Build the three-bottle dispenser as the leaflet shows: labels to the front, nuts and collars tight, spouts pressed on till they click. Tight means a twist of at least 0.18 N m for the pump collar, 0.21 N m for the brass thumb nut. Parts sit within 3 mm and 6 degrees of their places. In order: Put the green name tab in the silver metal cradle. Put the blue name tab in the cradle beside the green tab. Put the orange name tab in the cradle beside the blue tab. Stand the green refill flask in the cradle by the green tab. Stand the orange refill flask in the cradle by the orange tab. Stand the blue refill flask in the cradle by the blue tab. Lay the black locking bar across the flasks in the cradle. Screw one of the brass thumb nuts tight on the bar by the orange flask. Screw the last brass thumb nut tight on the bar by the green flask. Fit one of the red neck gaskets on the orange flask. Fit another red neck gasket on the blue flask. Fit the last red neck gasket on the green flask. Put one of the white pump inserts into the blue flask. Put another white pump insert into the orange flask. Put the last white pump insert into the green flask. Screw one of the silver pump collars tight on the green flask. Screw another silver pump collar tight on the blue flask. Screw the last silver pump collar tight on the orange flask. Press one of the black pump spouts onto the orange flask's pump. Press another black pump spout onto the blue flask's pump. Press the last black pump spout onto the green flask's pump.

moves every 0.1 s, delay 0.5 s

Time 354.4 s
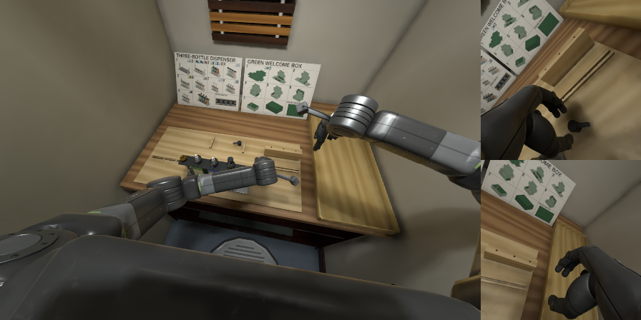C555 R566604340500600501545499589040t514519624i524574625m506574625r490540566l479539559e622562274 L525657337489599503471500404037t515479624i524428626m506428625r490460566l478461560e445613296

L499511499
L498515499
L498513499
L499510499
L500507500t500498500i500503500m500503500
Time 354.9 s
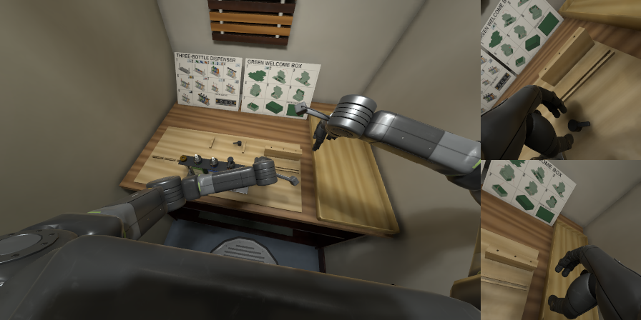C555 R566605340500600501545499589040t514519624i524574625m506574625r490540566l479539559e621562274 L525657337489599503471500404037t515479624i524428626m506428625r490460566l478461560e445613296

L499504500t500495500i500506500m500505500
Lm500505500
L498500499t500496500i500506500m500505500
Lt500497500i500506500m500505500
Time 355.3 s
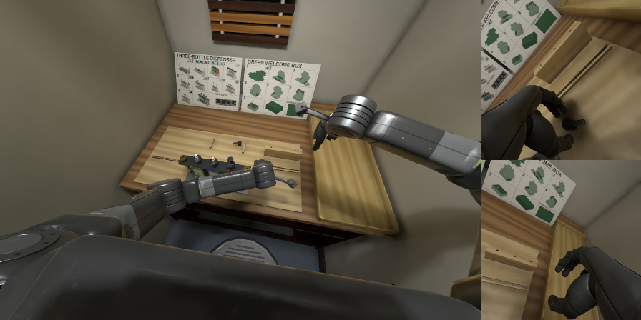C555 R566605340500600501545499589040t514519624i524574625m506574625r490540566l479539559e621562274 L525663337489599503471499404037t515479624i524428626m506428625r490460566l478461560e445614294

Lt500497500i500506500m500505500
Lt500496500i500506500m500505500
Lt500499500m500505500
Lt500501500i500501499m500505500
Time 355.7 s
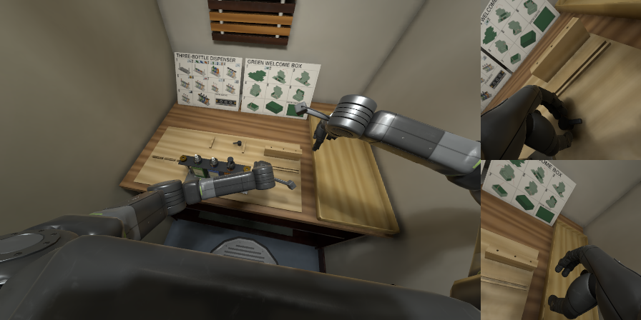C555 R566605340500600501545499589040t514519624i524574625m506574625r490540566l479539559e621562274 L525665337489599503471500404027t515475624i524433626m506433625r490460566l478461560e445614294

Lm500506500
Lt501494499i499504499m500501499
Lt501488498i499507499m500502498r500500498l501499498
L499493499t501490498i499505499m500500498r500500497
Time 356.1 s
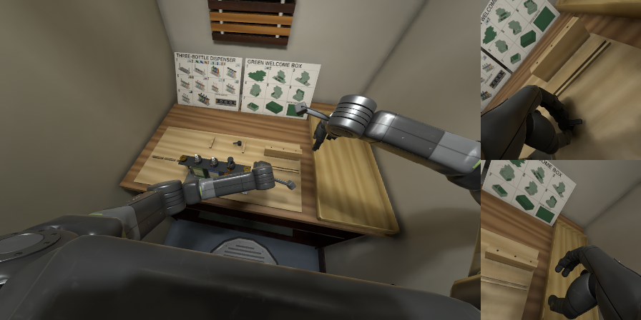C555 R566605340500600501545499589040t514519624i524574625m506574625r490540566l479539559e621562274 L525665337489599503471500404019t515472624i524439626m506439625r490460566l478461560e445615294

L499482499t501490498i499506499m500503499l501500497
L498468500501501499500t501490498i499507498m500504499r500500497l500500497
L496456500501502499500t501489497m500504498r500500497e495489513
L493448500500504500500i498508497m500504498l500500498e492485517
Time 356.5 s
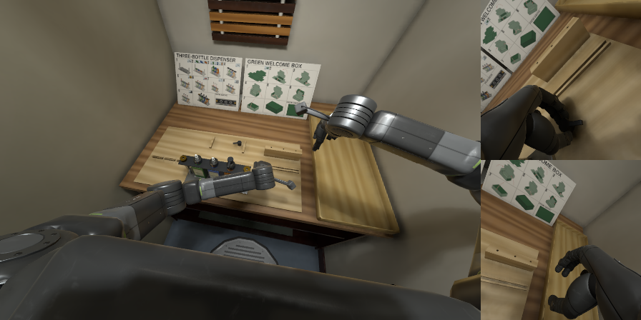C555 R566605340500600501545499589040t514519624i524574625m506574625r490540566l479539559e621562274 L525665337489599503471500404018t515473625i524440626m506442626r490460566l479461560e445615294

L489445500499506500500t502487497m500505498r499500497l501499498e489483518
L483443500499509500500t502486496i498509497l501499498e483481518
L476443500500513500500t503485496m499506498r500499497l500499498
L469446500500517500500l500500498
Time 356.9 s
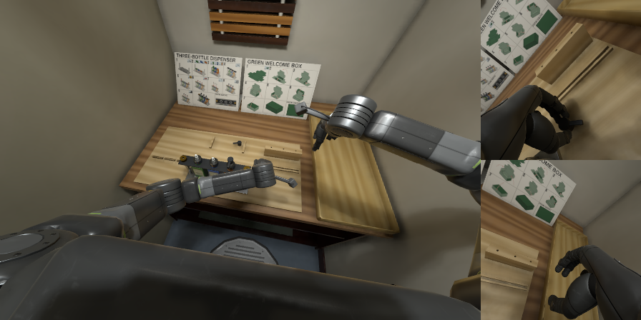C555 R566605340500600501545499589040t514519624i524574625m506574625r490540566l479539559e621562274 L525656337490599504471501404016t515472624i525441626m506441626r491460562l479461556e443612296

L460448500499522500500r500499498l500499498
L452454500499528500500t502485496
L444461500499532500500
L440470501500534500500m500504498r499499499l500499499
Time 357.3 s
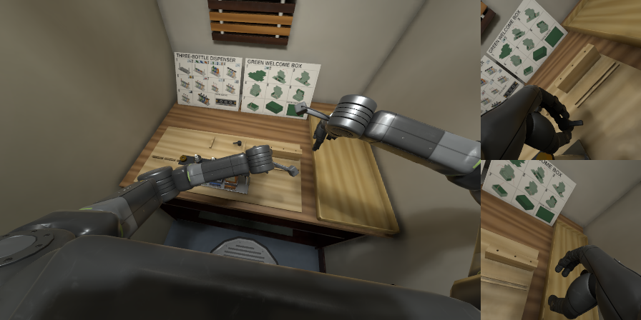C555 R566605340500600501545499589040t514519624i524574625m506574625r490540566l479539559e621562274 L520634337491600504461500408016t514472624i524441626m507441625r490460559l479460553e436605303

L438479501500536500500
L443494501500533500500
L452513501500528500500
L468526501500519499500
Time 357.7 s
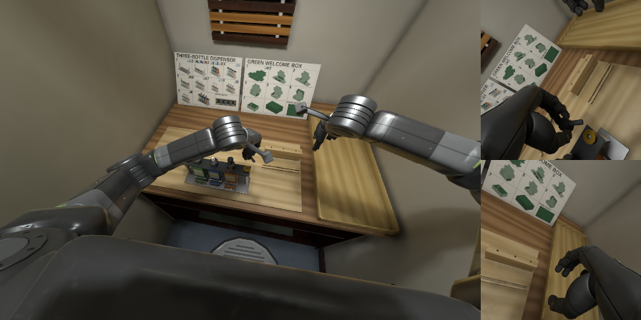C555 R566604340500600501545499589040t514519624i524574625m506574625r490540566l479539559e621562274 L503614337493600507433500426015t515471624i525441626m506442625r490459557l479459551e414594305

L484529501500510500500i498510496r500499500
L495521500500503500500
L499509499
L500502499
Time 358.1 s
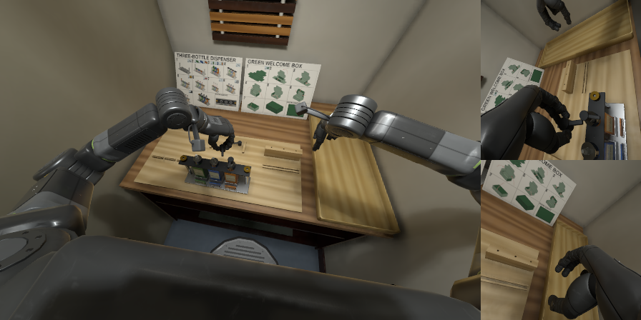C555 R566604340500600501545499589040t514519624i524574625m506574625r490540566l479539559e622562274 L480608338496599510406500465015t515471624i525441626m506442625r490458556l478458551e391584294

hold
hold
hold
hold
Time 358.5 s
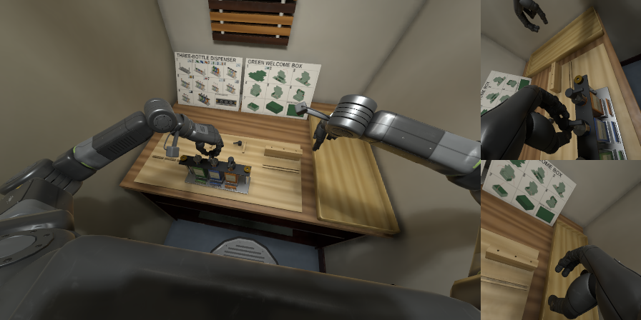C555 R566604340500600501545499589040t514519624i524574625m506574625r490540566l479539559e622562274 L474619338498599510403500478015t514471624i525441626m506442625r490457556l478458551e387585289

hold
L501499499
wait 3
L500499499499501500500
L501501500497502498500
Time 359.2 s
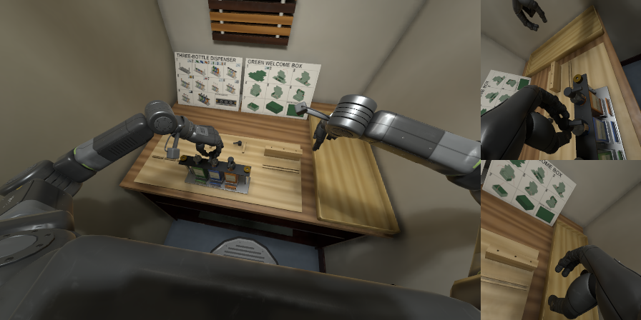C555 R566604340500600501545499589040t514519624i524574625m506574625r490540566l479539559e622562274 L474619338498599510403500477015t514471624i525441626m506442625r490457556l478458551e387585289

L501502501496503498500
L501503501
L500503500i497511496
L500503499
L500503498
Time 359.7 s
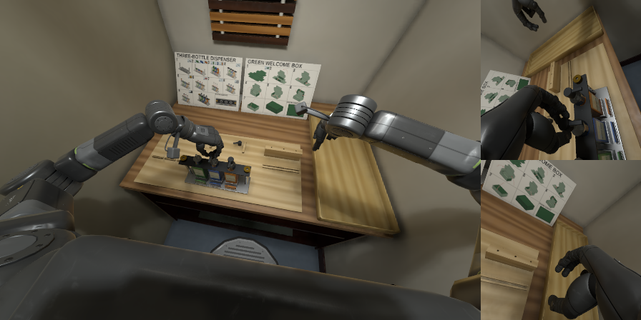C555 R566604340500600501545499589040t514519624i524574625m506574625r490540566l479539559e622562274 L474619338499600509402501479015t514471624i525441626m506442625r490457556l478458551e388585289

L500504498
L500504499
hold
L500501499t502493498i499506498m500502499
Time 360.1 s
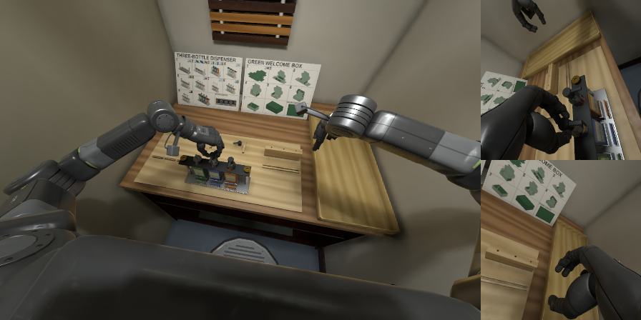C555 R566604340500600501545499589040t514519624i524574625m506574625r490540566l479539559e622562274 L474621339500600506402501480015t514471624i524441626m506442625r490457556l478458551e388586289

Lt500499500i500501500m500501500
Lt500501500i500499500m500499500
Lt500501500i500498500m500498500
Lt500501500i500498500m500497500
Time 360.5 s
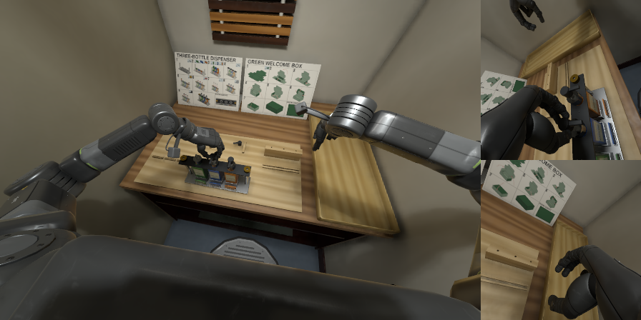C555 R566604340500600501545499589040t514519624i524574625m506574625r490540566l479539559e622562274 L474622339500600506402501480015t514471624i524441626m506442625r490457556l478458551e389586289

Lt500502500i500497500m500497500
Lt500504500i499492500m500492500r500501504l500502503
Lt501503500i499494500
Lt501500500r500502507l501502506
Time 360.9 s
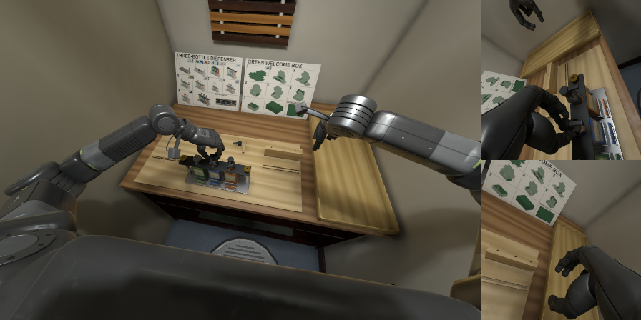C555 R566604340500600501545499589040t514519624i524574625m506574625r490540566l479539559e622562274 L474623339500600506402501480019t514474625i524439626m506441625r490457556l478458551e388586289

Lt501498500r500500504l500500504
Lt500498500r500499503l500500502
Lm501500500r500500502l500500502
hold
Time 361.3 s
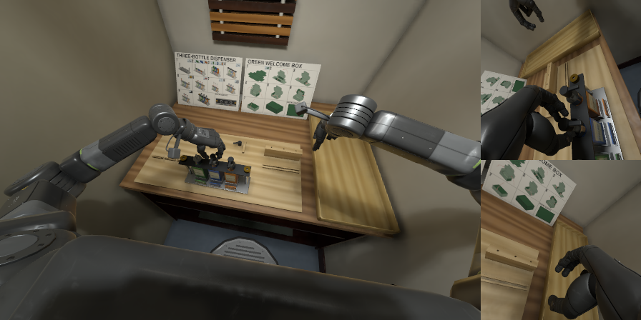C555 R566604340500600501545499589040t514519624i524574625m506574625r490540566l479539559e622562274 L474623339500600506402501480029t514477625i524432626m506433625r490458559l478460553e388586289

hold
L500494499r500501501l501500501
L499490498t500497500i500505500m500503500r500501502l501501502
L499488498t500494500i500507500m500505500
L500489498i500507500m500505500
L501492499499500500500t500495500i500507499m500505500
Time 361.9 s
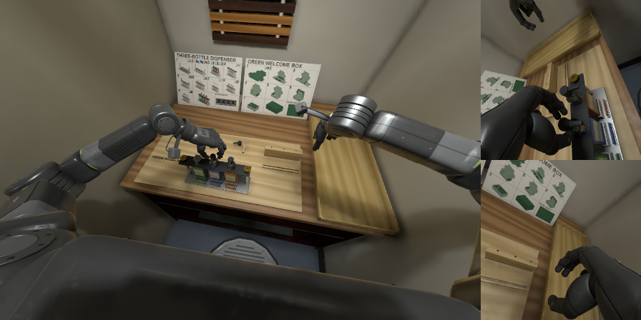C555 R566604340500600501545499589040t514519624i524574625m506574625r490540566l479539559e622562274 L474623339500600506402501480028t515475625i523432626m507432625r490459564l478460558e388586289

L501496500498500500500t500495500i500507499m500505500
L500499500497500500500t500495500i500506500m500505500
L500500500497500500500t500495500i500505500m500505500
L500501500497500500500t500495500i500505500m500505500
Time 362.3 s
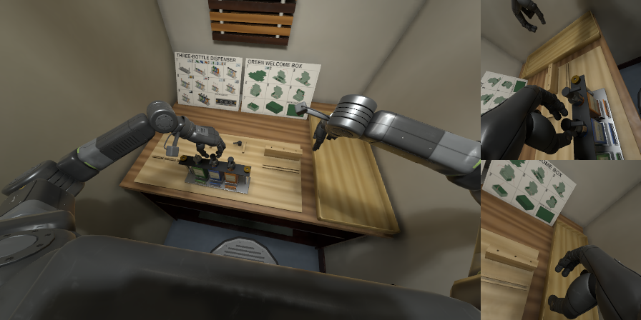C555 R566604340500600501545499589040t514519624i524574625m506574625r490540566l479539559e622562274 L474619338500600506402501480020t515471625i524437626m507436625r490460566l479461560e388585290

L500501500497500500500t500495500m500506500
L500502499t500495500m500506500
L500503499t500498499i500502499m500501499
L499505498t501491497i499505498m499504498r500500498l500499498
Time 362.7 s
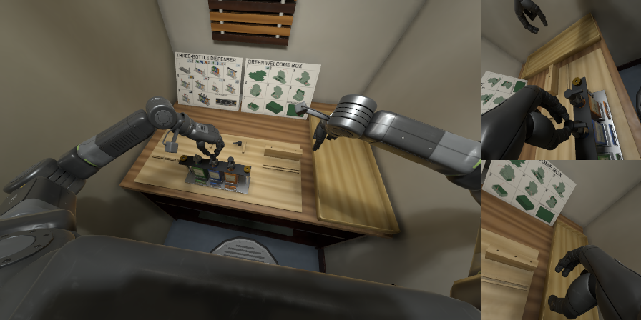C555 R566604340500600501545499589040t514519624i524574625m506574625r490540566l479539559e622562274 L474618338500600503402500480007t515465625i524445626m507442625r490460566l479461560e389585291

L499507498t501483493i498508497m499507496r500500497l501500497
L499508499t502478491i497510496m499510495r500500497l501500497
L499510499r500500497l501500497
Lr500500497
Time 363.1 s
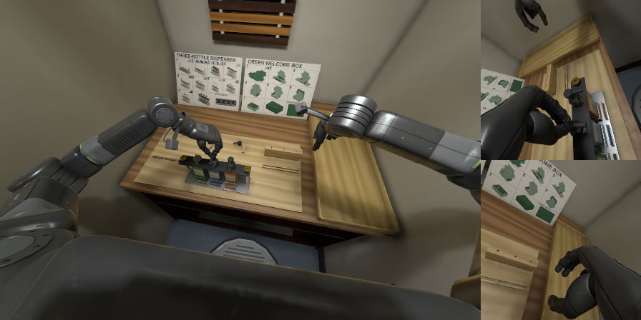C555 R566604340500600501545499589040t514519624i524574625m506574625r490540566l479539559e622562274 L474619339500600500402500480000t515460625i524449626m507448626r490460566l479461560e390585291

Lr500500497l500500498
Lr500500497l500500498
Ll500499498
Lr500499497l500499498
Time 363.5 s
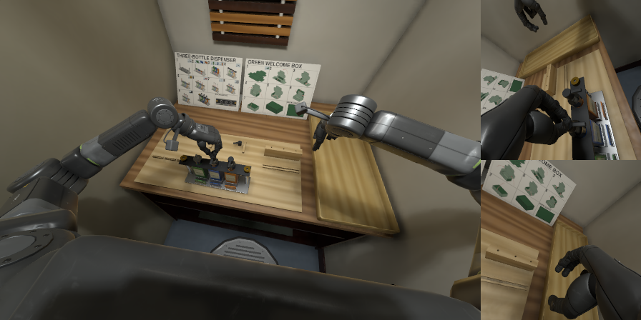C555 R566604340500600501545499589040t514519624i524574625m506574625r490540566l479539559e622562275 L474620339500600500402500480000t515456623i524451625m506451624r490460563l479461557e389586291

L499503500t502485493i498506497m499505497r500500499l500500499
L499493500t501499498i500496500m500494500r500500502l500500502
L501480505500497500500t500515501i501484501m501483501r500500504l500501506
L506465513500493499500t500521502i500481501m500485501r500500504
L512473525499488499500i500485500m500485501
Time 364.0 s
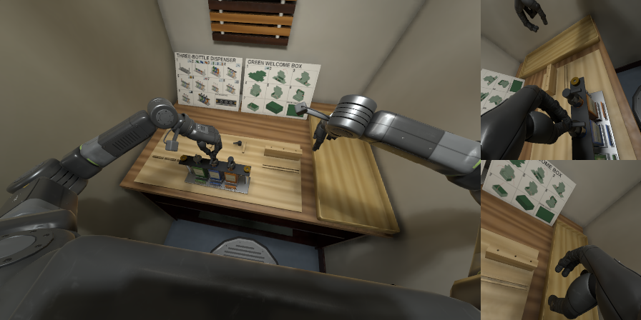C555 R566604340500600501545499589040t514519624i524574625m506574625r490540566l479539559e622562275 L474620339500600500402501480000t515456623i524451625m506451624r490460559l479460553e389586291

L519498538497482498500r500500502l501500502
L523524547496478498500r500500502
L523537549497477498500r500500502
L522544547497477499500r500500502
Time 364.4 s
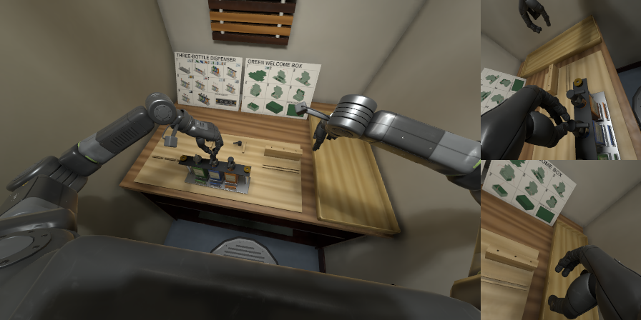C555 R566604340500600501545499589040t514519624i524574625m506574625r490540566l479539559e622562274 L475613341501600500403500476016t515468624i524437626m507437625r490460562l478461558e391584293

L521546545497478499500
L521548545498478499500
L521548546498478499500e544511513
L520548544497478499500
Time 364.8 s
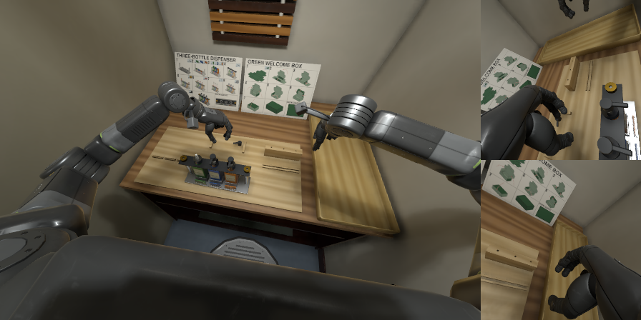C555 R566604340500600501545499589040t514519624i524574625m506574625r490540566l479539559e622562274 L483619359504600495414501450032t515477625i524430625m506429625r490460565l479461560e403588301

L518544542497480500500
L515539532498484500500
L510530521500489500500
L504520511501494500500
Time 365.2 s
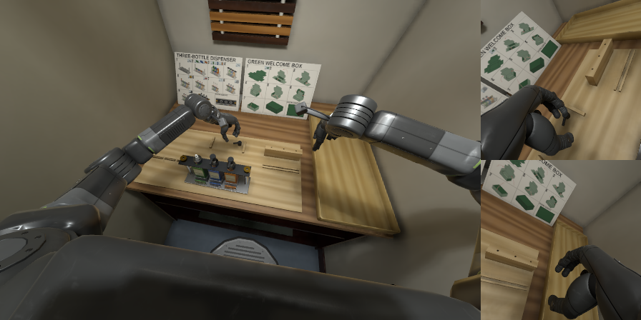C555 R566604339500600501545499589040t514519624i524574625m506574625r490540566l479539559e622562274 L492638377507599491433498426033t515477625i524430625m506429625r490460566l479461560e420595307

hold
hold
hold
L499500499
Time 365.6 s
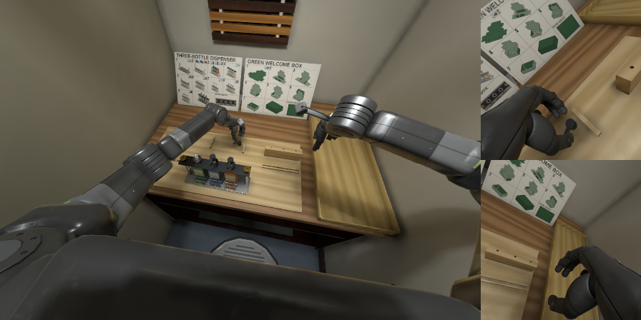C555 R566605339500600501545499589040t514519624i524574625m506574625r490540566l479539559e621562274 L499654391510599488451494413033t515477625i524430625m506429625r490460566l479461560e438595311

hold
hold
hold
L499499499
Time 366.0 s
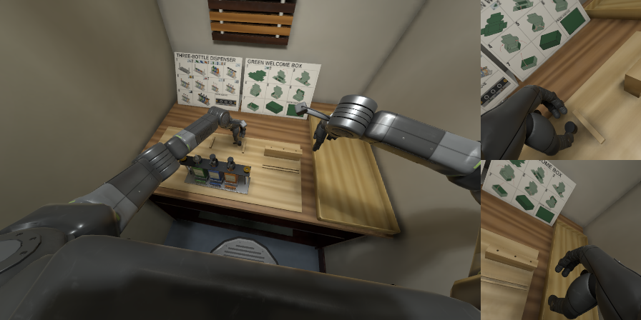C555 R566604339500600501545499589040t514519624i524574625m506574625r490540566l479539559e622562274 L499657392510599489453495412033t515477625i524430625m506429625r490460566l479461560e441595311

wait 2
L498505499
L498511499500501501500
L499515498
L500513499
L499510499
L499507499t500495499i500502500m500502500
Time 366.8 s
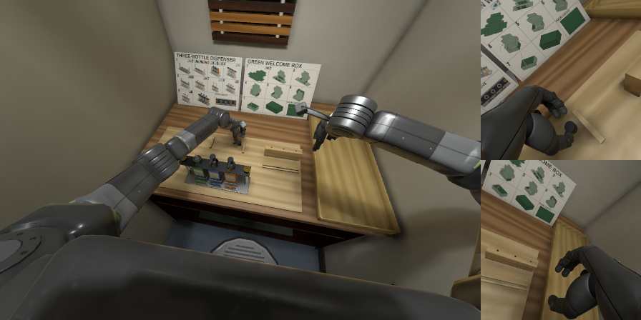C555 R566604339500600501545499589040t514519624i524574625m506574625r490540566l479539559e622562274 L499657392510599489453495412033t515477625i524430625m506429625r490460566l479461560e441595311

L500504499t500493499i500505500m500504500
Lm500504500
Li500505500m500504500
Lt500497500i500505500m500504500
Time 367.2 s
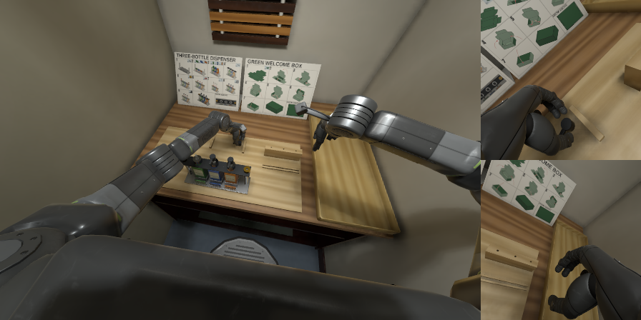C555 R566604339500600501545499589040t514519624i524574625m506574625r490540566l479539559e622562274 L498663392509599489452494412033t515477625i524430625m506429625r490460566l479461560e444596310

Li500505500m500504500
Lt500502500i499500500m500504500
L499499499m500504500
Lm500502500
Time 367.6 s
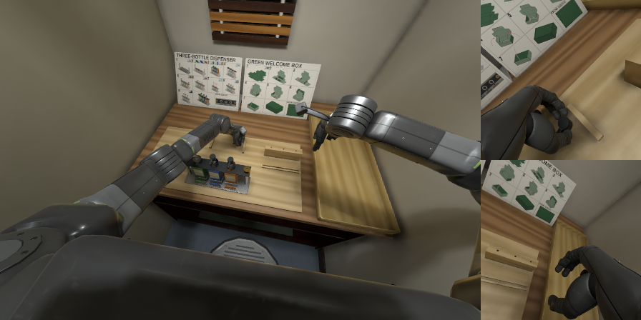C555 R566604339500600501545499589040t514519624i524574625m506574625r490540566l479539559e622562274 L499665392509599489452495412022t515471624i524435625m506433625r490460566l479461560e445596310

Lt500493499i500505499
Lt501488498i500507499m500502499r500500497l500500497
L499494499t500493499i500505499
L499484499t500493498m500503498r500500497
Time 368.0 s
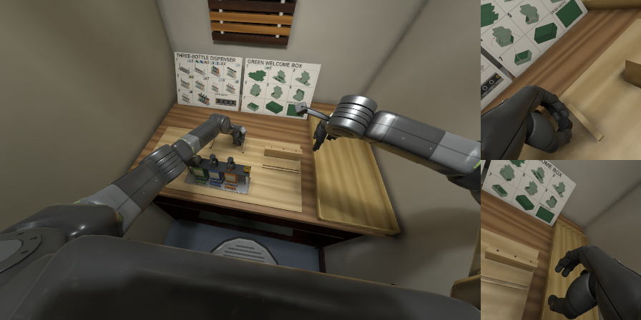C555 R566604339500600501545499589040t514519624i524574625m506574625r490540566l479539559e622562274 L499665392509599489452495412020t515472624i524437626m506438625r490460566l479461560e445596310

L498471498t501492498i499506498m500504498r500500497l501500497
L498458498500499499500t501490497r500500497
L496451496500498500500r500500497
L496447494500497500500t502488497i498506498m499505498r500500497l500500498
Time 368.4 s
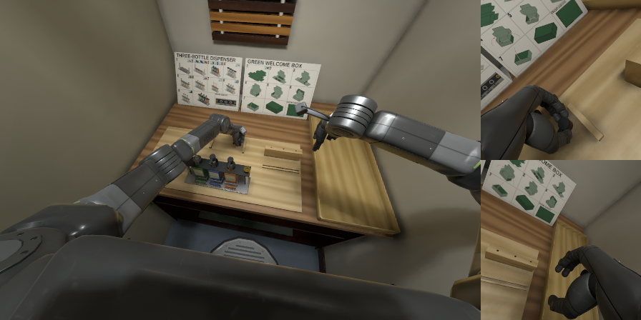C555 R566604339500600501545499589040t514519624i524574625m506574625r490540566l479539559e622562274 L499665392509599489452495412017t515470624i524438626m506438625r490460564l479461558e445596310

L493447491500494500500t502487497i498507498l500500498e476487504
L490447488500492500500m499506498r500499498l500499498
L485448482500488501500t502486497i499508498
L481451476500484501500t502487496i499509497r499499499l500499499
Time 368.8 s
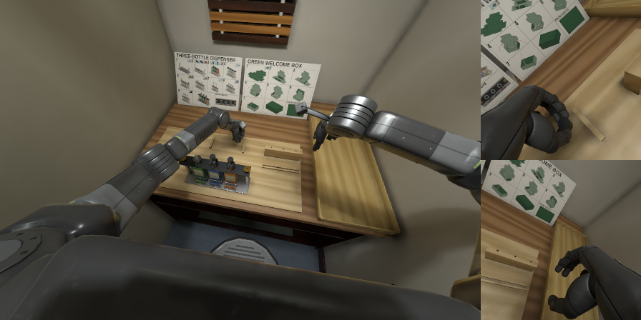C555 R566604339500600501545499589040t514519624i524574625m506574625r490540566l479539559e622562274 L498652392510599489453495412017t515470624i524439625m507439625r491460560l479461555e437594311

L474457469500479501500
L468467462500474501500
L463479455499470500500r500499499l500499499
L460490452499467500500
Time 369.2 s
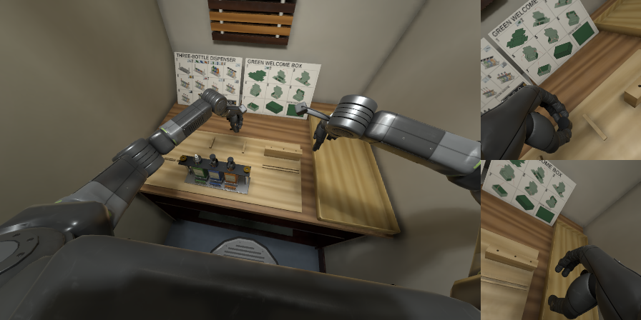C555 R566604339500600501545499589040t514519624i524574625m506574625r490540566l479539559e622562274 L495631388510599491462496408016t515470624i524438626m506439625r491460558l479460552e426590312

L458498450499465500500
L458502449499464499500r500498499e477510478
L460505451499466499500
L463506455499469499500e482507480
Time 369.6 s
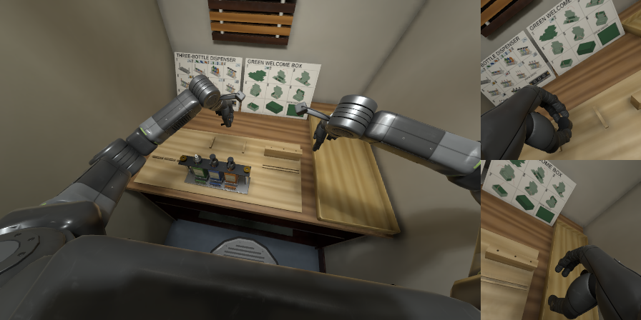C555 R566604339500600501545499589040t514519624i524574625m506574625r490540566l479539559e622562274 L484615375511599496493497400016t515470624i524439625m506440625r490459557l479459552e414590307

L470509463499475499500e481499485
L480512475499483499500e484494490
L489511486498491500500e490496495
L496506495e497499498
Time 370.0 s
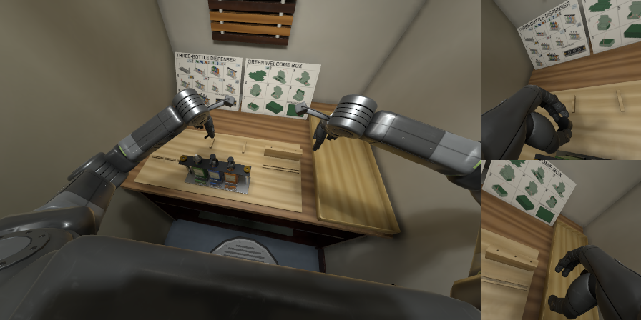C555 R566604340500600501545499589040t514519624i524574625m506574625r490540566l479539559e622562274 L468614355514599502541496409016t515470624i524439625m506440625r490458556l478459551e404595298

L499502499499499500500
hold
hold
hold
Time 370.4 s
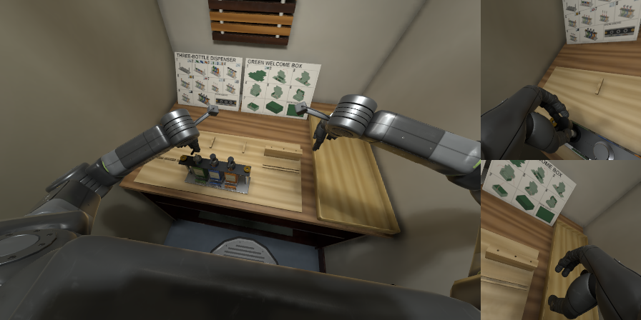C555 R566604340500600501545499589040t514519624i524574625m506574625r490540566l479539559e622562274 L457618343514599507567495426016t515470624i524439625m506440625r490457556l478459551e397594293

L501500498501500500500
L502502497502499500500
L502504497
L500504498
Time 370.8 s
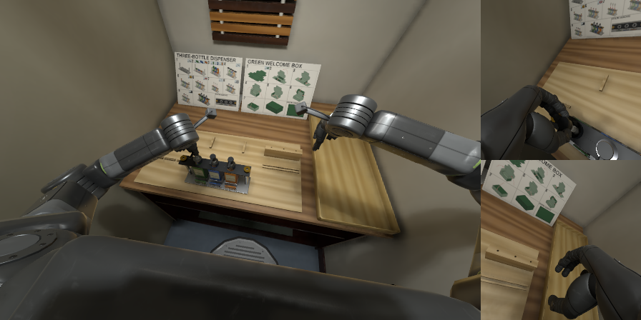C555 R566604340500600501545499589040t514519624i524574625m506574625r490540566l479539559e622562274 L456619342514599506568494427016t515470624i524439625m506440625r490457556l478459551e397594292

L500503499
L499503499
L500504499
L500504499
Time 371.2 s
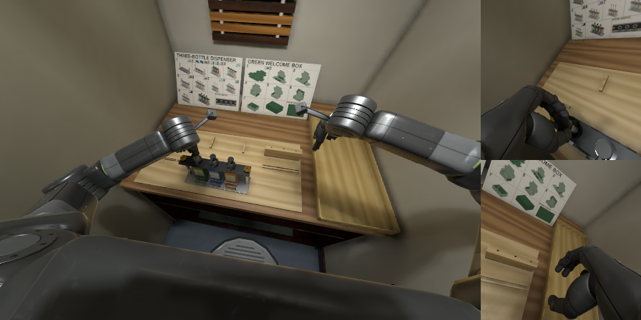C555 R566604340500600501545499589040t514519624i524574625m506574625r490540566l479539559e622562274 L457620341514599507569496427016t515470624i524439625m506440625r490457556l478459551e397595292

L500503499
L500502499t501490498i498507498m500503499
Lt500497499i499502499m500501499
Lt500501500i500499500m500499500
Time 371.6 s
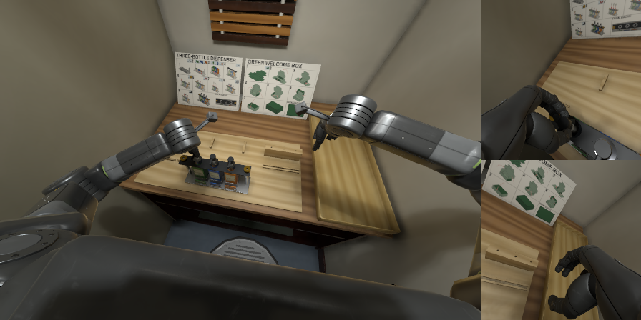C555 R566604340500600501545499589040t514519624i524574625m506574625r490540566l479539559e622562274 L457622341514599507569496427016t515470624i524439625m506440625r490457556l478459551e397595291

Lt500501500
Lt500501500i500498500m500498500
Lt500502500i500498500m500497500
Lt500504500i500496500m500496500
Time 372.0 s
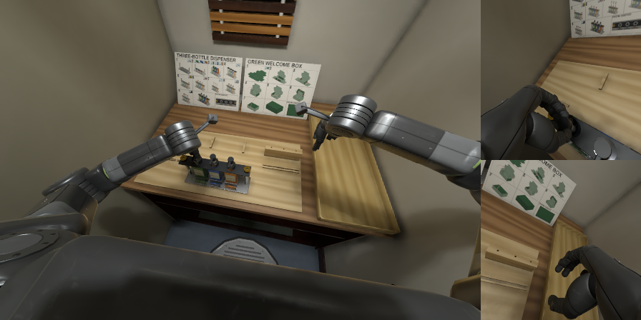C555 R566604340500600501545499589040t514519624i524574625m506574625r490540566l479539559e622562274 L457623341514599507569496427017t515471624i524439625m506439625r490457556l478459551e397596291

Lt500503500
Lt500501500i500496500m500497500r500501502l500501501
Li500498500r500504503l501503503
Lm501498500r500502506l500502505
Lr500501504
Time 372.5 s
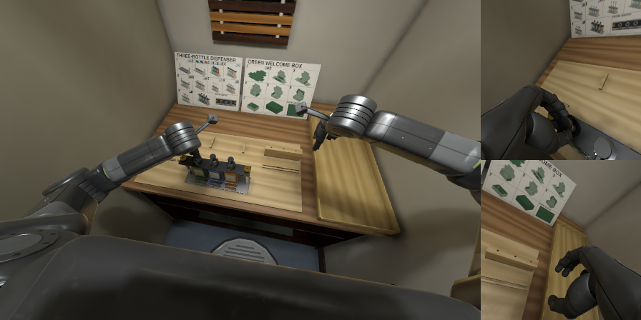C555 R566604340500600501545499589040t514519624i524574625m506574625r490540566l479539559e622562274 L457623341514599507569496427022t515473624i524436625m506436625r490457556l478459551e397596291

Lr500500503l500500502
Lr500500502l501500502
Lr500500502
Lr500500502
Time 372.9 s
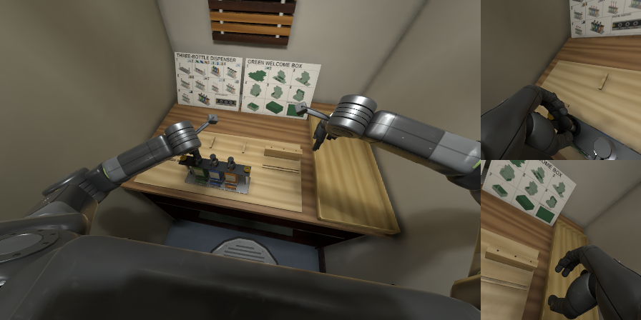C555 R566604340500600501545499589040t514519624i524574625m506574625r490540566l479539559e622562274 L457623341514599507569496427028t515475624i524432626m506433625r490460558l479461553e397596291

Lt500495500i500506500m500504501r500500503l500500503
hold
Lt500495500i500506500m500505500
Lt500496500i500506500m500506500
Lt500501500i500501500m500506500
Li499500499m500503500
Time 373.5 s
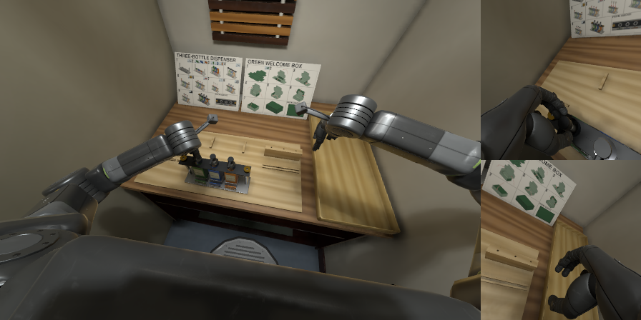C555 R566604340500600501545499589040t514519624i524574625m506574625r490540566l479539559e622562274 L457623341514599507569496427028t515475624i524432626m507432625r490460564l479461557e397596291

Lt501493498i499504498m500501498l500500499
Lt501486497i499507498m499503498r500500497l501500497
hold
Lt501489497r500500497l501499497
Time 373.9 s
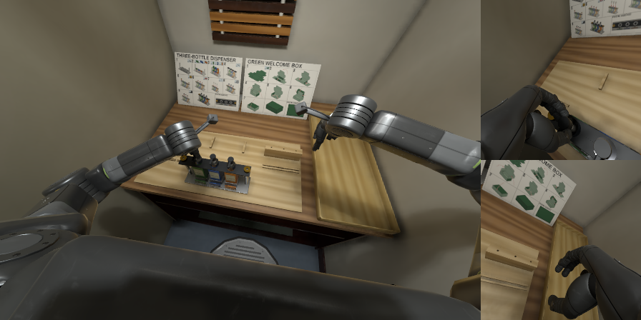C555 R566604340500600501545499589040t514519624i524574625m506574625r490540566l479539559e622562274 L457623341514599507569496427018t515471625i525438626m507438626r490460566l479461560e397596291

Li498508498m500504498r500500497l501500497
Ll500500498
L500499499500501500500r500500497l500500498
L500499499500504500500t502489497r500500497l500500498
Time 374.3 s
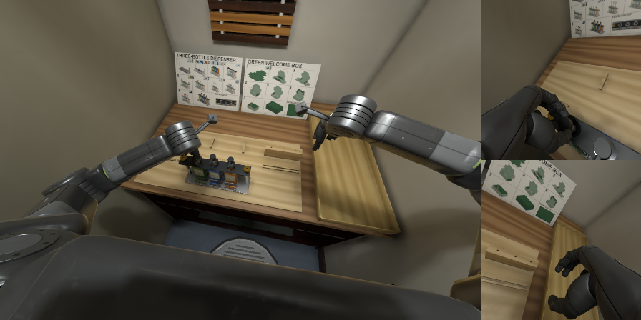C555 R566604340500600501545499589040t514519624i524574625m506574625r490540566l479539559e622562274 L457623341514599507569496427016t515470624i524438625m506439625r490460564l479461558e397596291

L500499499500505500500l500499498
L499499499500505500500r500499498l500499498
L499499499500504500500t501489497
hold
